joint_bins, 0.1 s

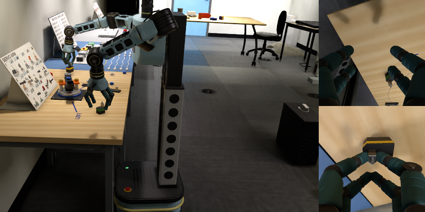R joints 89 60 -105 67 -87 70 126, 543 -466 77, 7 -4 -100, 48 88 0, 6, tips 18 -10 131, 19 12 131, -19 4 130, -19 -6 130. L joints 31 121 -55 123 115 -62 162, 280 437 136, -6 -17 -98, 94 -34 0, 54, tips 19 35 131, 19 -35 131, -19 -35 131, -19 35 131. Torso joints 700. Base. Camera 201 1788 674, -12 -92 -37, -99 11 6

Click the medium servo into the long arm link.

131 138 129 153 123 131 109 0 128 128 128 128 128 128 128 128 128 128 128 128 128 128 128 128 128 128 128 124 128 128 128 128 128 128 128 128 128 128 128 128 128 128 128 128
